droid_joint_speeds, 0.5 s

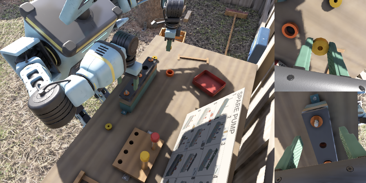R joints 137 27 -87 117 -71 93 -4, 392 -73 149, -1 -1 -100, -100 -8 1, 66. L joints 146 62 -103 124 -75 91 81, 411 275 119, 0 0 -100, -34 94 0, 27. Torso joints 369. Base. Camera 735 -527 784, -35 53 -77, 84 54 -1

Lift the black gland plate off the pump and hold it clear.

[-0.02, -0.54, -0.05, -0.34, -0.07, -0.09, 0.18, 0.40, -0.28, 0.01, -0.21, 0.07, -0.38, -0.31, -0.38, 1.00, -0.001, 0.000, 0.000, 0.000]
